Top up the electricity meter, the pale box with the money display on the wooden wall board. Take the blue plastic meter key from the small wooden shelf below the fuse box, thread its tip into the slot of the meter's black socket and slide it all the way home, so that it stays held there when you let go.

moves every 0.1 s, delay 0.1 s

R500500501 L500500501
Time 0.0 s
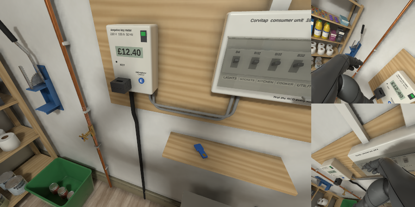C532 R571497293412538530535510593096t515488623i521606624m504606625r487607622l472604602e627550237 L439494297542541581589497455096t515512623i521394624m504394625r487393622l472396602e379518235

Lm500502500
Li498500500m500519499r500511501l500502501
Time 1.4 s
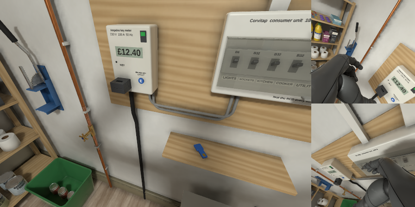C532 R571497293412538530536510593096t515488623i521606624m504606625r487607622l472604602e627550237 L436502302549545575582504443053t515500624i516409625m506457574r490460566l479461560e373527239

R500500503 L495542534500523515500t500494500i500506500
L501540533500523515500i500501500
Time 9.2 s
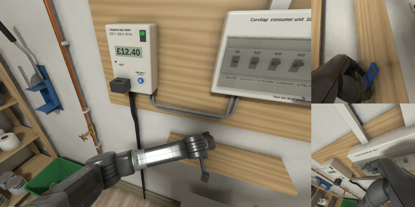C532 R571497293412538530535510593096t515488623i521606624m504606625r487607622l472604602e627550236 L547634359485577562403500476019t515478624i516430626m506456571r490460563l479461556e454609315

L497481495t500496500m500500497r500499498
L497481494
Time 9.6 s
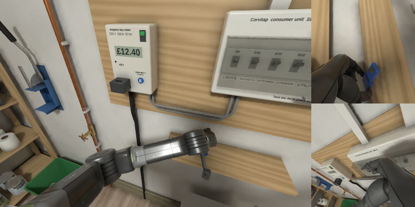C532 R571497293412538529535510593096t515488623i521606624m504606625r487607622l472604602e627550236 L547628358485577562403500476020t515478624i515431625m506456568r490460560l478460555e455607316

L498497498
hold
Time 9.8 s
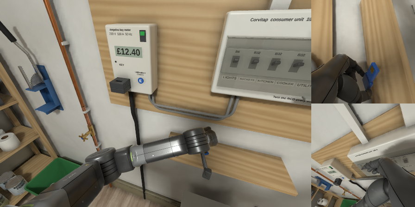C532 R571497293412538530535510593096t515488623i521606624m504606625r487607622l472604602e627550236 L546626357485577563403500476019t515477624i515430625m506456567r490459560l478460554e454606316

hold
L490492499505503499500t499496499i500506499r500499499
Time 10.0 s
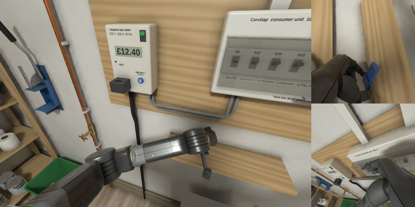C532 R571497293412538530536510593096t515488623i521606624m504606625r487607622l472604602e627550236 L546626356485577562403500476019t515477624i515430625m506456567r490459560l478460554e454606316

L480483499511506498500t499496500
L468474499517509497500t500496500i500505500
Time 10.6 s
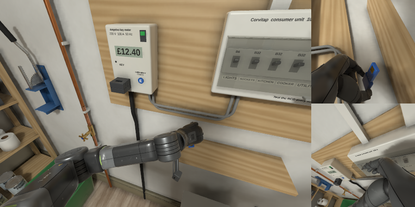C532 R571497293412538529535510593096t515488623i521606624m504606625r487607622l472604602e627550236 L530610357502551586401511496019t515478624i515430626m506457568r490459560l478460554e432605316

L459460498524510497500t500493499i501508498m500499500r499500499
L459458498525510497500t500492499m500499499l500500499e441478482
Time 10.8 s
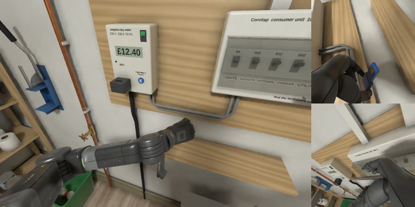C532 R571497293412538530535510593096t515488623i521606624m504606625r487607622l472604602e627550236 L524604357508540591401513503019t515478624i515430626m506457568r490459560l478460554e420603314

L461456497524510497500
L463454497523510498500m500500499r500499499
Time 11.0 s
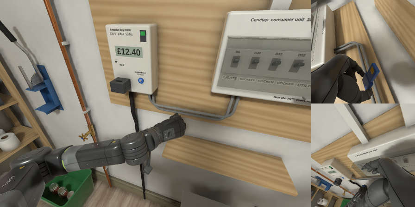C532 R571497293412538529535510593096t515488623i521606624m504606625r487607622l472604602e627550236 L514592357517519597402513515019t515478625i515431625m506456567r490459560l478460554e408599310

L465452497523509499500m500500499
L467451497522507499500
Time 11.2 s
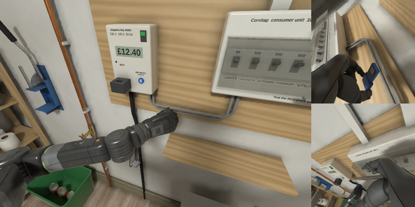C532 R571497293412538529535510593096t515488623i521606624m504606625r487607622l472604602e627550236 L507582356524503597404511524019t514477625i515431625m506456567r490458559l478460554e398594306

L468451498521506499500
L468451499520505500500
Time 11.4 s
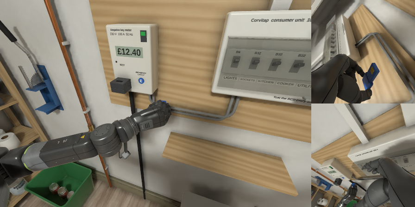C532 R571497293412538529535510593096t515488623i521606624m504606625r487607622l472604602e627550236 L501572355529488595405508530019t514477625i515431625m506456566r490458559l478460554e390589301

L467452502520504501500
L466453504520503501500
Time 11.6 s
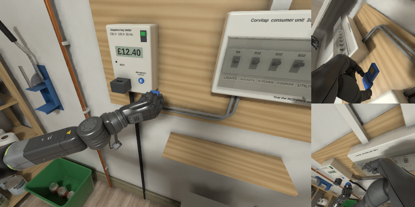C532 R571497293412538529535510593096t515488623i521606624m504606625r487607622l472604602e627550236 L496564355532478592406505533019t514477625i515431625m506456566r490458559l478460554e384584296

L466457507519503501500t501493499i501507499
L463461512518502501500
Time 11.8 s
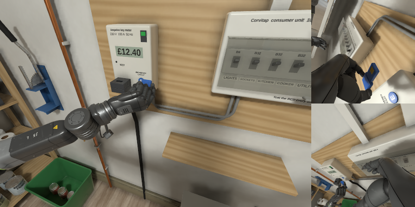C532 R571497293412538529535510593096t515488623i521606624m504606625r487607622l472604602e627550236 L489554356534466588407499536019t514477625i515431625m506456566r490458559l478460554e380582291

L459466517518501502500
L459475519516500502500
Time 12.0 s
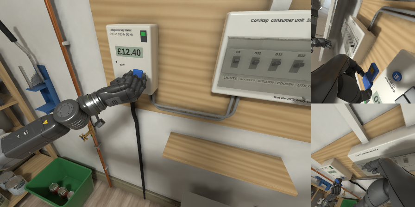C532 R571497293412538530535510593096t515488623i521606624m504606625r487607622l472604602e627550236 L482546358536456582408493537019t515477625i515431625m506456566r490458559l478460554e379586288

L460484520514500502500e512532497
L467491517511500501500i500506499e513527500
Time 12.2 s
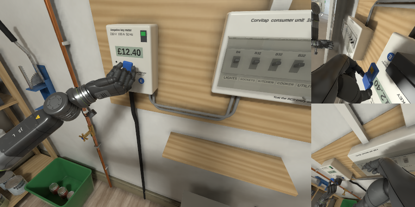C532 R571497293412538530535510593096t515488623i521606624m504606625r487607622l472604602e627550236 L472540362538446575408486536019t515477625i515431626m506456566r490458559l478460554e380592286

L475496512508499501500i500507499e510519500
L486497506
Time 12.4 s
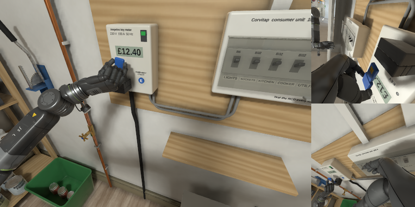C532 R571497293412538530536510593096t515488623i521606624m504606625r487607622l472604602e627550236 L465538366538441571408483535019t515477625i515430626m506456566r490458559l478460554e383598286

L495498502t500495499i501506499m500500501r500501500
L500498500501500500500r500501501l501500501
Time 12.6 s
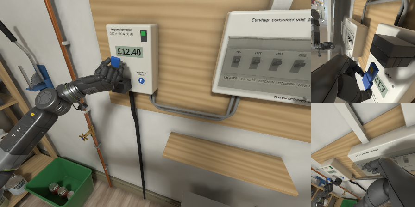C532 R571497293412538530536510593096t515488623i521606624m504606625r487607622l472604602e627550236 L463538367538440570408481534019t515477625i515430626m506456566r490458559l478460554e384600286

Lm500500502
hold
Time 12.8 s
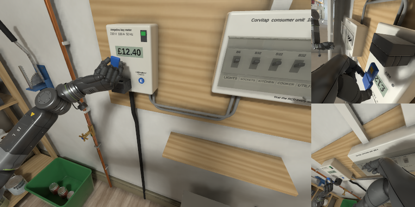C532 R571497293412538530536510593096t515488623i521606624m504606625r487607622l472604602e627550236 L463538367538439569408481534019t515478625i515430626m506456567r490459560l478460554e384600286

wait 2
L501499499
L502499499
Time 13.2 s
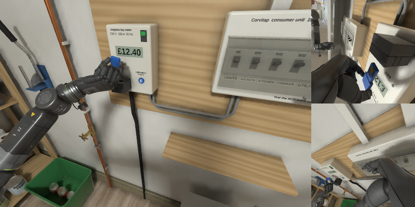C532 R571497293412538530536510593096t515488623i521606624m504606625r487607622l472604602e627550236 L463538367538439569408481534019t515478625i515431626m506456568r490459560l479460554e384600286

hold
hold
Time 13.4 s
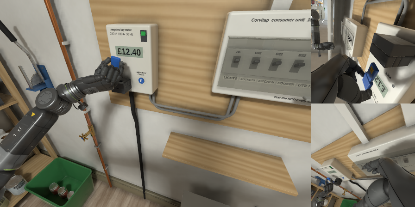C532 R571497293412538530536510593096t515488623i521606624m504606625r487607622l472604602e627550236 L463538367538439569408481534019t515478625i515431626m506456568r490459560l479460554e384600286

hold
L501499500
L501500502
L502500505500500499500
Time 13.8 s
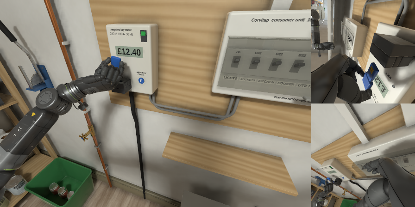C532 R571497293412538530536510593096t515488623i521606624m504606625r487607622l472604602e627550236 L463538367538439569408481534019t515478625i515431626m506456568r490459560l479460554e384600286

L502501506
L502501505501500499500
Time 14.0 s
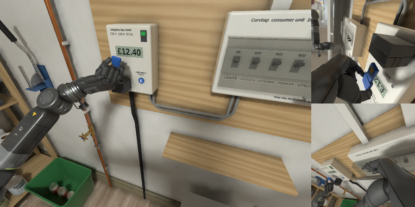C532 R571497293412538530536510593096t515488623i521606624m504606625r487607622l472604602e627550236 L463538367538439569408481534019t515478625i515431626m506456568r490459560l479460554e385600287

L502502504501500499500
L503504504
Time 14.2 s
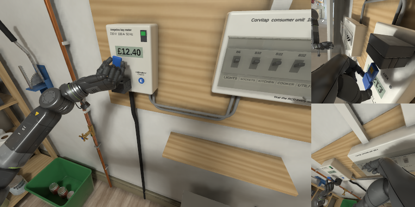C532 R571497293412538530536510593096t515488623i521606624m504606625r487607622l472604602e627550236 L464538369538438569408482534019t515478625i515431626m506456568r490459560l479460554e386601288

L502504503501500499500
L501504502
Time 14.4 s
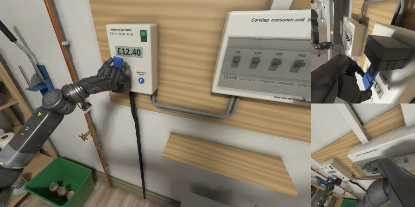C532 R571497293412538530536510593096t515488623i521606624m504606625r487607622l472604602e627550236 L464539369537438569408483534019t515478625i515431626m506456568r490459560l479460554e387602288

L500504501
L500504500
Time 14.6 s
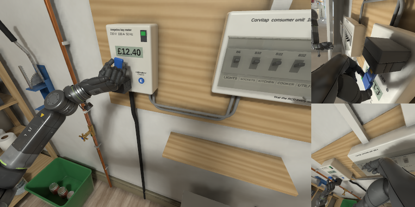C532 R571497293412538530536510593096t515488623i521606624m504606625r487607622l472604602e627550236 L464540370537437568408483534019t515478625i515431626m506456568r490459560l479460554e389604289

L500503499
L500503499
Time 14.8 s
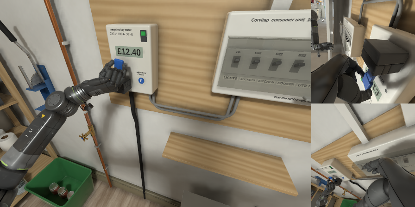C532 R571497293412538530536510593096t515488623i521606624m504606625r487607622l472604602e627550236 L464541370537437568408483534019t515478625i515431626m506456568r490459560l479460554e389605288

L501503499
L502503499
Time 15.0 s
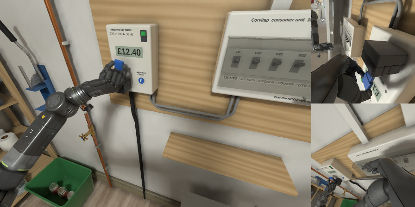C532 R571497293412538530536510593096t515488623i521606624m504606625r487607622l472604602e627550236 L464542370537437568408483534019t515478625i515431626m506456568r490459560l479460554e389605288

L502502499
L500502500499500499500
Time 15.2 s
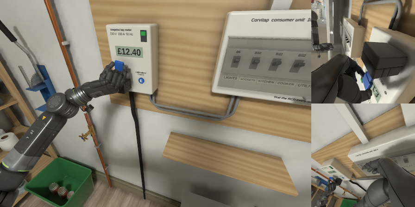C532 R571497293412538530536510593096t515488623i521606624m504606625r487607622l472604602e627550236 L465543370537437568408483534019t515478625i515431626m506456568r490459560l479460554e389606288

L498502500498500496500
L497503501498500494500
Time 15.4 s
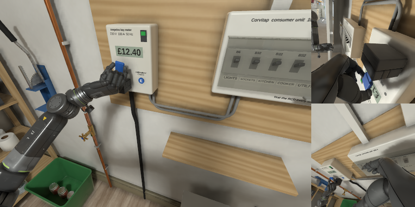C532 R571497293412538530536510593096t515488623i521606624m504606625r487607622l472604602e627550236 L465543370537437569407484534019t515478625i515431626m506456568r490459560l479460554e390606288

L497503501498500493500
L497504501498500493500
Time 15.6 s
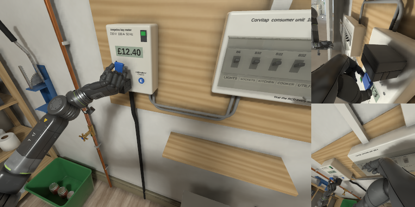C532 R571497293412538530536510593096t515488623i521606624m504606625r487607622l472604602e627550236 L464544370534437570407488534019t515478625i515431626m506456568r490459560l479460554e391608287

L497503500497500492500
L497503500497500493500
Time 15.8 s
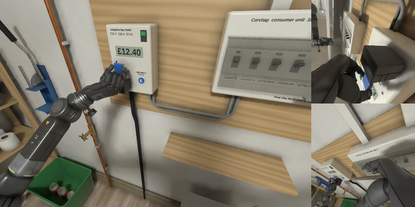C532 R571497293412538530536510593096t515488623i521606624m504606625r487607622l472604602e627550236 L463545371531436571406493535019t515478625i515431626m506456568r490459560l479460554e393611286

L498503500499500495500
L500504500500500498500
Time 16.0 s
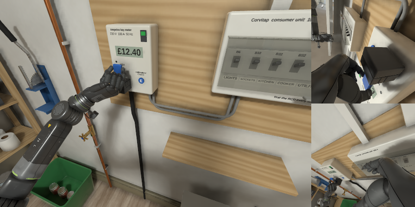C532 R571497293412538530536510593096t515488623i521606624m504606625r487607622l472604602e627550236 L462546371527436572406499535019t515478625i515431626m506456568r490459560l479460554e395614286

L501504500
L500504500
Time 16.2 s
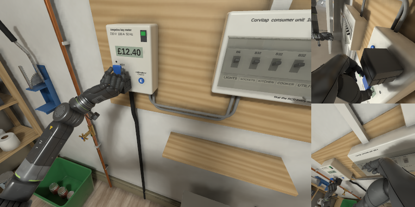C532 R571497293412538530536510593096t515488623i521606624m504606625r487607622l472604602e627550236 L462547371526436572406501535019t515478625i515431626m506456568r490459560l479460554e396616285

L500503499
L500502499
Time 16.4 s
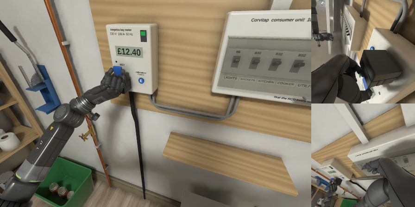C532 R571497293412538530536510593096t515488623i521606624m504606625r487607622l472604602e627550236 L462548371526436572406501535019t515478625i515431626m506456568r490459560l479460554e396616285

hold
hold
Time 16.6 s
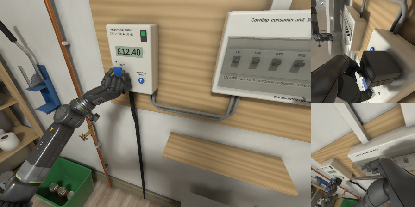C532 R571497293412538530536510593096t515488623i521606624m504606625r487607622l472604602e627550236 L462548371526436572406501535019t514478625i515431626m506456568r490459560l479460554e396616285

L500499500
hold
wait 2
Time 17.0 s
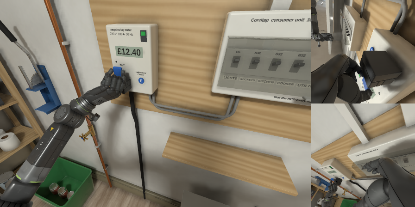C532 R571497293412538530536510593096t515488623i521606624m504606625r487607622l472604602e627550236 L462548371526436572406501535019t514478625i515431626m506456568r490459560l479460554e396616285

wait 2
Lt501497499i501503499
Lt500499500i500501500
Lt500501500i500499500
Lt500502500i500498500
Lt500502500i500498500
